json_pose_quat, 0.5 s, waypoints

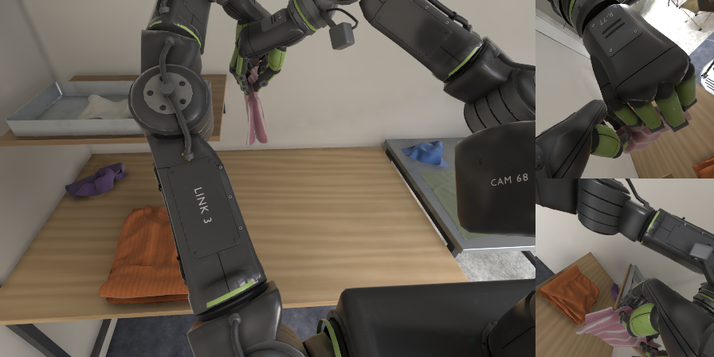R 470 219 564, 33 14 -93, -5 99 13, 0, tips 15 47 121, 22 60 125, 4 59 124, -12 56 122, -27 57 109. L 567 223 569, 25 14 -96, -4 99 13, 0, tips 17 -47 121, 21 -61 125, 4 -60 125, -13 -55 122, -27 -57 110. Base. Camera -46 230 777, 76 -5 -65, -6 -100 1
{"right": {"position": [0.470, 0.219, 0.564], "rotation": [0.170, -0.014, 0.983, 0.066], "gripper": 0.000, "thumb": [0.015, 0.047, 0.121], "index": [0.022, 0.060, 0.125], "middle": [0.004, 0.059, 0.124], "ring": [-0.012, 0.056, 0.122], "little": [-0.027, 0.057, 0.109]}, "left": {"position": [0.567, 0.223, 0.569], "rotation": [0.129, -0.013, 0.989, 0.070], "gripper": 0.000, "thumb": [0.017, -0.047, 0.121], "index": [0.021, -0.061, 0.125], "middle": [0.004, -0.060, 0.125], "ring": [-0.013, -0.055, 0.122], "little": [-0.027, -0.057, 0.110]}, "base": [0.000, 0.000, 0.000]}

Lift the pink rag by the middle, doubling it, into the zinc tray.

{"right": {"position": [0.468, 0.217, 0.565], "rotation": [0.171, -0.014, 0.983, 0.067], "thumb": [0.019, 0.067, 0.110], "index": [0.020, 0.042, 0.118], "middle": [0.005, 0.053, 0.121], "ring": [-0.012, 0.055, 0.122], "little": [-0.027, 0.058, 0.109]}, "left": {"position": [0.566, 0.220, 0.569], "rotation": [0.130, -0.014, 0.989, 0.070], "thumb": [0.019, -0.066, 0.112], "index": [0.020, -0.044, 0.118], "middle": [0.005, -0.053, 0.122], "ring": [-0.013, -0.056, 0.122]}, "base": [0.007, 0.010, 0.000]}
